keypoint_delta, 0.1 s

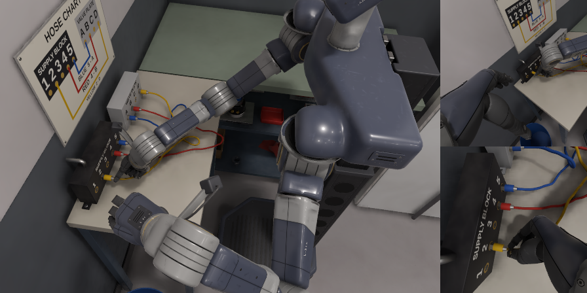R -279 857 531, -66 68 -34, 18 57 80, 0, tips 12 38 126, 17 52 125, 6 44 70, -10 41 62, -21 39 56. L -107 585 268, 1 96 27, 84 14 -52, 96, tips 15 12 123, 21 -106 124, 4 -106 125, -13 -107 122, -28 -104 102. Base. Camera 909, 4 79 61, 100 -5 0

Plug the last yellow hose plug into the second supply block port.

R503501499497484475508519523t504476499i499527500m500500503r500499503l500499503 L501500499500500501500499500
